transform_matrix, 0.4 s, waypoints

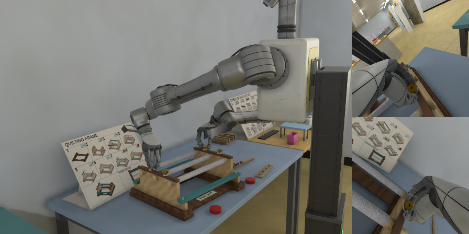R 514 -298 182, -1 -1 -100, 97 -24 0, 26, tips 15 28 134, 26 70 135, 6 72 135, -11 47 60. L 617 64 183, -1 0 -100, 92 -40 0, 27, tips 15 -28 134, 26 -70 136, 7 -72 136, -11 -47 60. Base. Camera -211 1291 739, 48 -85 -22, -87 -49 -3
right matrix: 0.244 0.970 -0.006 0.514 0.970 -0.244 -0.005 -0.298 -0.007 -0.004 -1.000 0.182; gripper: 0.026; thumb: 0.015 0.028 0.134; index: 0.026 0.070 0.135; middle: 0.006 0.072 0.135; ring: -0.011 0.047 0.060
left matrix: 0.400 0.916 -0.005 0.617 0.916 -0.400 -0.001 0.064 -0.003 -0.005 -1.000 0.183; gripper: 0.027; thumb: 0.015 -0.028 0.134; index: 0.026 -0.070 0.136; middle: 0.007 -0.072 0.136; ring: -0.011 -0.047 0.060
base: 0.000 0.000 0.000

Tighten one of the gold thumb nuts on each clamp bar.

right matrix: -0.558 0.830 -0.008 0.514 0.830 0.558 -0.002 -0.298 0.003 -0.008 -1.000 0.181; gripper: 0.030; thumb: 0.015 0.027 0.134; index: 0.026 0.073 0.135; middle: 0.006 0.073 0.135; ring: -0.011 0.045 0.065
left matrix: -0.405 0.914 0.000 0.617 0.914 0.405 -0.008 0.066 -0.007 -0.003 -1.000 0.183; gripper: 0.031; thumb: 0.015 -0.027 0.134; index: 0.026 -0.075 0.135; middle: 0.007 -0.073 0.136; ring: -0.011 -0.043 0.070
